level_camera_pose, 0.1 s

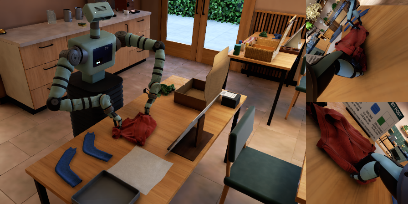R -210 955 1311, 0 100 0, 83 0 -56, 5, tips 13 32 105, 18 49 106, 4 48 105. L -15 954 1476, -1 100 0, 34 0 94, 0, tips 13 -33 105, 17 -48 106, 3 -45 106. Base. Camera 968, 1 50 87, 100 -2 0
R447739578500600500583500444005t500500500i500500500m500500500 L496738619499600500534500594000t500500500i500500500m500500500 B500500500

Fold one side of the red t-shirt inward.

R448739578500600500583500444000t499506500i500494500m500495500 L496739619499600500534500594000t500493499i500506500m501506500
